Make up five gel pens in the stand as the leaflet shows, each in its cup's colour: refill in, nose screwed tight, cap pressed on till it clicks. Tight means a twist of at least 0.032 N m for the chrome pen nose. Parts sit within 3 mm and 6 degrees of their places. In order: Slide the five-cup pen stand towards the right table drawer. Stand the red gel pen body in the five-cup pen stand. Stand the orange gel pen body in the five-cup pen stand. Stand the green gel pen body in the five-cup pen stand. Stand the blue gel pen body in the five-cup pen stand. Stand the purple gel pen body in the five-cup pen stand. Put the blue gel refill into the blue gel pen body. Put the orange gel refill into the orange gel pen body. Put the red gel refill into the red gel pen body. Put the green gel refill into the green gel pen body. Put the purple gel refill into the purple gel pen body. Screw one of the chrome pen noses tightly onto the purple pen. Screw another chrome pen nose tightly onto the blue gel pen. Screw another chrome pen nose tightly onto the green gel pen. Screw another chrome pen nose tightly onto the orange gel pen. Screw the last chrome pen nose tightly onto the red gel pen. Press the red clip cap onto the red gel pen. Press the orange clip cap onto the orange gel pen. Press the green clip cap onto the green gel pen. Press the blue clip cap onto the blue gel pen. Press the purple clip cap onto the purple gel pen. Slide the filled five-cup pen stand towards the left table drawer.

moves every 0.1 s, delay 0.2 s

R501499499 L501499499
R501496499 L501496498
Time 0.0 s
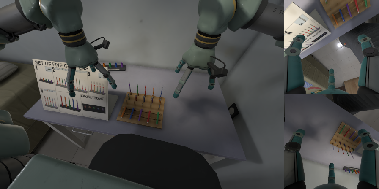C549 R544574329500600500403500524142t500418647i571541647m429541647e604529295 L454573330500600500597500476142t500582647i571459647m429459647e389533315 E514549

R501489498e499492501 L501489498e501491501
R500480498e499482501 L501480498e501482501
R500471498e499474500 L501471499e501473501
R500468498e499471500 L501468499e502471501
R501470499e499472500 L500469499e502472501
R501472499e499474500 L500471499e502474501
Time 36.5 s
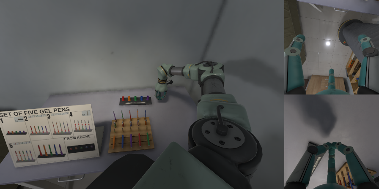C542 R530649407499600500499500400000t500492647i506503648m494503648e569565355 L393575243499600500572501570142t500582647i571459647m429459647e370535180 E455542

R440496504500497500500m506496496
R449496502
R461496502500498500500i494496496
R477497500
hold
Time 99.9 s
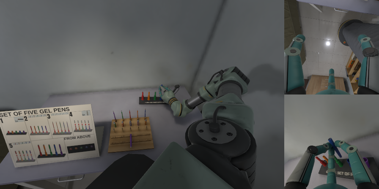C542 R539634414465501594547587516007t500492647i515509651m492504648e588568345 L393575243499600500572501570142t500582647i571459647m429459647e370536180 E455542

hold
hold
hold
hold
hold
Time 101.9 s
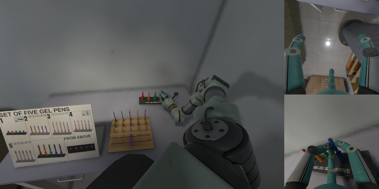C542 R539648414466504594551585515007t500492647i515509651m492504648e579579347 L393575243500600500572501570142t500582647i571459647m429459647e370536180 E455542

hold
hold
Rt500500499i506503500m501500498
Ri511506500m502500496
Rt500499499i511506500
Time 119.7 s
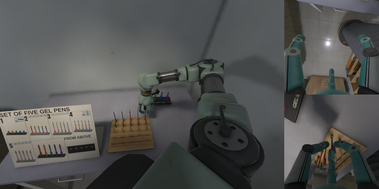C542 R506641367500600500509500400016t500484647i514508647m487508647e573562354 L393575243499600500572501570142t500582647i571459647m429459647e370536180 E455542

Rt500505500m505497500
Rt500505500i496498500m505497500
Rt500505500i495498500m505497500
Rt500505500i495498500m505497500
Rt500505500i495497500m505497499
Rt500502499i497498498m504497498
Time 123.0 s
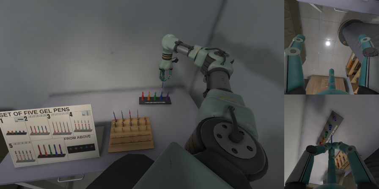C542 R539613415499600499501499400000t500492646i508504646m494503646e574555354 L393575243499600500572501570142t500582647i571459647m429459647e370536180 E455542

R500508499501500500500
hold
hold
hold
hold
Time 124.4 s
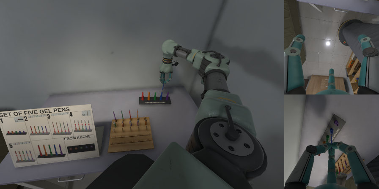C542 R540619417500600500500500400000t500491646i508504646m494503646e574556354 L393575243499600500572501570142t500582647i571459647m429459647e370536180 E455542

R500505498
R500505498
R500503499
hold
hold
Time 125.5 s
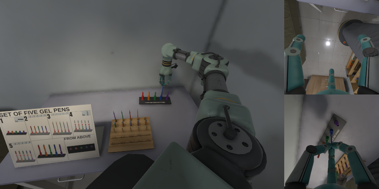C542 R540625416500600500500500400000t500491646i508504646m494503646e573559354 L393575243499600500572501570142t500582647i571459647m429459647e370536180 E455542

R500526499
R499523498
R500519498
R500512498500500500500
hold
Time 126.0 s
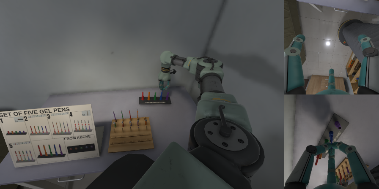C542 R540636416500600499500499400000t500491646i508504646m494503646e571563355 L393575243499600500572501570142t500582647i571459647m429459647e370536180 E455542

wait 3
Rt500505497i493495496m506496496
Rt500499500i499500500m501500500
Rt500499500i501501500m499501500
Rt500498500i502502500m498502500
Rt500497500i503502500m497502500
Rt500494500i505503500m493504500
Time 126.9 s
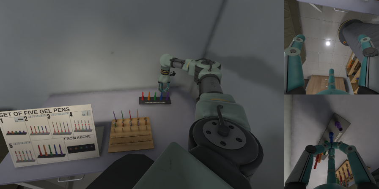C542 R540639416500600499500499400004t500489646i509505647m492504647e570564355 L393575243499600500572501570142t500582647i571459647m429459647e370536180 E455542

Rt500496500i504502500m494503500
hold
Ri501501500
hold
hold
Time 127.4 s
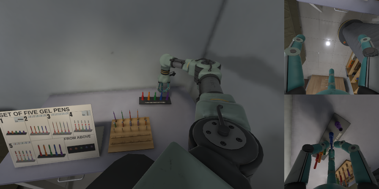C542 R540639416500600499500499400015t500485646i514508647m486508647e570564355 L393575243499600500572501570142t500582647i571459647m429459647e370536180 E455542

hold
R500492499
R500482499
R498470496
R494460492
R484461481500499500500
R470472466500498500500e511486496
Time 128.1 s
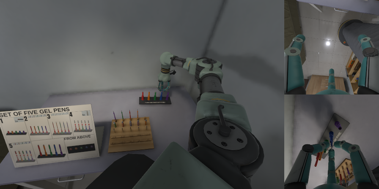C542 R539631416500600499500499400016t500484646i514508647m486508647e572561354 L393575243499600500572501570142t500582647i571459647m429459647e370536180 E455542

R458485452
R450494443500497500500
R448498440500497500500
R447500439500497500500
R447500439500497500500
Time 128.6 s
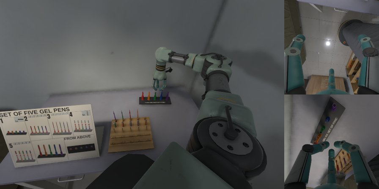C542 R525624400500600500503500400016t500484646i514508647m486508647e576557353 L393575243499600500572501570142t500582647i571459647m429459647e370536180 E455542

R447500439500497500500
R449500441500497501500
R451500444e470499512
R461503455500498501500
R475510470
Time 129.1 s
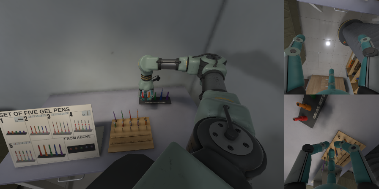C542 R503625376500600501507501400016t500484646i514508647m486508647e569558356 L393575243500600500572501570142t500582647i571459647m429459647e370536180 E455542

R488513484499499500500
R496510493
R499504497
hold
hold
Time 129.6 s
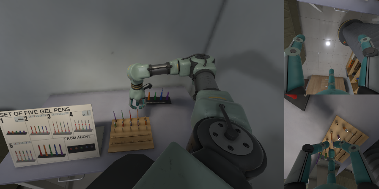C542 R494629366500600500509500400016t500484646i514508647m486508647e563559358 L393575243500600500572501570142t500582647i571459647m429459647e370536180 E455542

hold
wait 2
R501505499
R501512500
R501520500
R501524500
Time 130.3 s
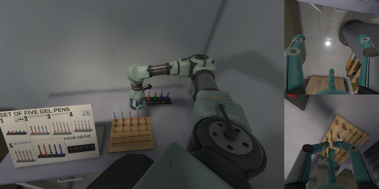C542 R494631366500600500509500400016t500484646i514508647m486508647e563560358 L393575243500600500572501570142t500582647i571459647m429459647e370536180 E455542

R501523499501500500500
R501519499
R501511499
R501505499
hold
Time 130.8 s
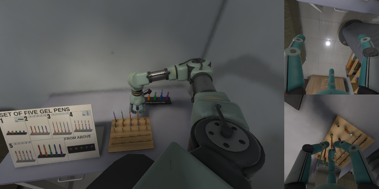C542 R494640366500600500509500400016t500484646i514508647m486508647e562564358 L393575243500600500572501570142t500582647i571459647m429459647e370536180 E455542

R500499499
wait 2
Rt500504500i496498500m505498500
hold
Rt500504500i496497500m505497500
Rt500504501i495497500m505497500
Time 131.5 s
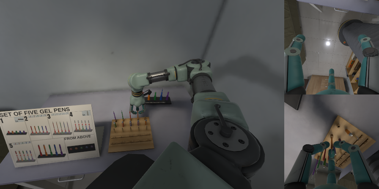C542 R494640366500600500509500400010t500487646i512507647m489507647e562564358 L393575243500600500572501570142t500582647i571459647m429459647e370536180 E455542

Rt500504501i495497500m505497500
Rt500505500i495497500m505497500
Rt500503498i497498498m504498498
Rt500506496i492495494m509495494
Rt500510494i487492491m514492490
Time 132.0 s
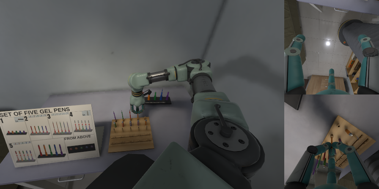C542 R494640366500600500509500400002t500491648i508505648m492504648e562564358 L393575243500600500572501570142t500582647i571459647m429459647e370536180 E455542

Rt500511493i486492490m514492490
Rt500511494i486493491
hold
hold
Rm513493492
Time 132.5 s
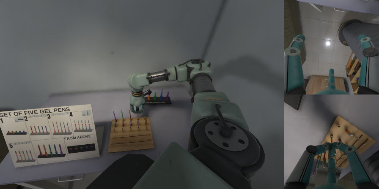C542 R494640366500600500509500400000t500492646i507504646m494504646e562564358 L393575243500600500572501570142t500582647i571459647m429459647e370536180 E455542

R500493499
R500483499
R501468500
R502454501
R506449511
R512453526500501500500
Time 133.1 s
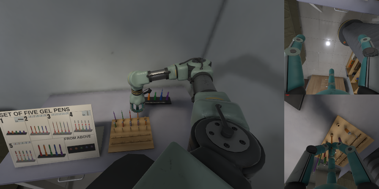C542 R494634366500600501509501400000t500492646i507504646m494504646e563560358 L393575243500600500572501570142t500582647i571459647m429459647e370536180 E455542

R519462544500502499500
R524471557499503499500
R527477565500503500500
R529480568500504500500
R530480569i487492492
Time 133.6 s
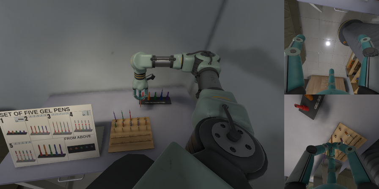C542 R500618382500600500506500400000t500492646i507504646m494504646e566555357 L393575243500600500572501570142t500582647i571459647m429459647e370536180 E455542

R530480569501503500500e480493506
R528486562501503500500
R523498550501503500500
R515511534
R508522518
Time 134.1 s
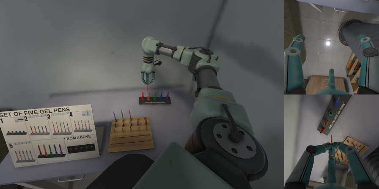C542 R512611410499600499502499400000t500492646i507504646m494504646e561553359 L393575243499600500572501570142t500582647i571459647m429459647e370536180 E455542

R503522506
R501514501
hold
R500500498
hold
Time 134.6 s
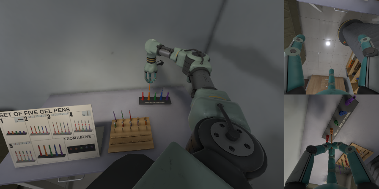C542 R515618417500600500500500400000t500492646i507504646m494504646e558557360 L393575243499600500572501570142t500582647i571459647m429459647e370536179 E455542

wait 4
Ri487491491m512492492
hold
hold
R500499498
R500501498
R500504497
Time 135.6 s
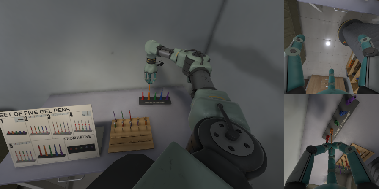C542 R515619417500600500500500400000t500492646i507504646m494503646e558557360 L393575243499600500572501570142t500582647i571459647m429459647e370536180 E455542

R500505497
R500505498
R500505498
R500504499
hold
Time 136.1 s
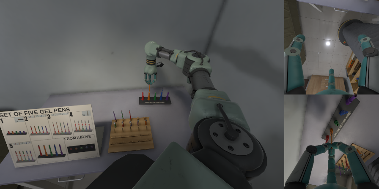C542 R515621416500600500500500400000t500491646i507504646m494503646e558558359 L393575243499600500572501570142t500582647i571459647m429459647e370536180 E455542

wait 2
R500498498
hold
R500499498
R501506499
R501513499
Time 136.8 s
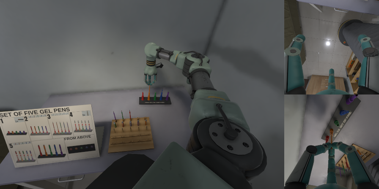C542 R515622416500600500500500400000t500491646i507504646m494503646e558558360 L393575243499600500572501570142t500582647i571459647m429459647e370536180 E455542

R501521499
R500524499499500500500
R500527499
R500527500
R501524499
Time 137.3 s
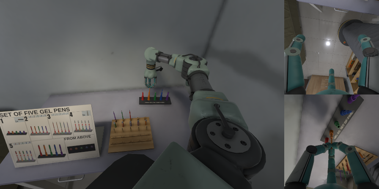C542 R515631416500600499500499400000t500491646i507504646m494503646e556562360 L393575243499600500572501570142t500582647i571459647m429459647e370536180 E455542

R501519499
R500511498
hold
R500500499
hold
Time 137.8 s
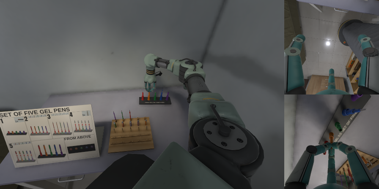C542 R515639416500600499500499400000t500491646i507504646m494503646e555566360 L393575243499600500572501570142t500582647i571459647m429459647e370536179 E455542

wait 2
Rt500505497i493496496m507497496
Rt500501500i499500500m501500500
Rt500499500i501501500m499501500
Rt500497500i502501500m498501500
Rt500496499i503501499m497501499
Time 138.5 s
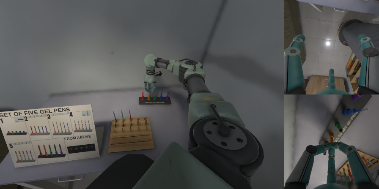C542 R515639417500600499500499400003t500490647i509505647m493504647e555566360 L393575243499600500572501570142t500582647i571459647m429459647e370536180 E455542

Rt500494500i505503500m494503500
Rt500496500
hold
hold
hold
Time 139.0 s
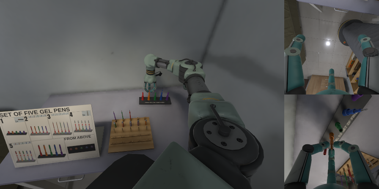C542 R515639417500600499500499400015t500484646i514508647m487507647e555566360 L393575243499600500572501570142t500582647i571459647m429459647e370536180 E455542

hold
hold
R500493498
R500484498
R499472497
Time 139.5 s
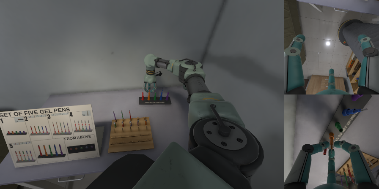C542 R515639417500600499500499400016t500484646i514508647m486508647e555566360 L393575243499600500572501570142t500582647i571459647m429459647e370536180 E455542

R497462494
R490462483e508480500
R479471467500499500500
R470483452500498500500
R464492442500497500500
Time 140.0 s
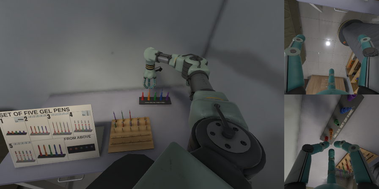C542 R512626412500600500501500400016t500484646i514508647m486508647e559559359 L393574243500600500572501570142t500582647i571459647m429459647e370535180 E455542

R461497438500497500500
R460500436499497500500
R460500435499497500500
R460500435500497500500
R461500438500497500500
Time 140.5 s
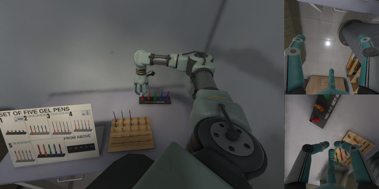C542 R496624388500600500505500400016t500484646i514508647m486508647e560557359 L393574243500600500572501570142t500582647i571459647m429459647e370535180 E455542

R464500442
R472504454499498500500
R482511470
R492513485
R497509494
